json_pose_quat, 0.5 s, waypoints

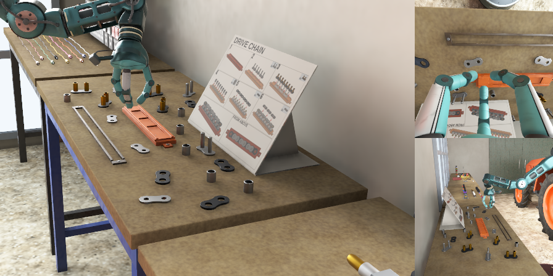R 576 -124 131, 3 6 -100, 37 93 7, 29, tips 0 -23 152, 20 11 152, -20 11 152. Base. Camera 337 -1489 551, 29 89 -35, 95 -30 4
{"arm": {"position": [0.576, -0.124, 0.131], "rotation": [0.011, 0.191, 0.981, 0.032], "gripper": 0.029, "thumb": [0.000, -0.023, 0.152], "index": [0.020, 0.011, 0.152], "middle": [-0.020, 0.011, 0.152]}, "base": [0.000, 0.000, 0.000]}

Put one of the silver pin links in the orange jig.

{"arm": {"position": [0.532, -0.055, 0.127], "rotation": [0.001, -0.018, 1.000, 0.002], "gripper": 0.030, "index": [0.021, 0.012, 0.152], "middle": [-0.021, 0.011, 0.152]}}
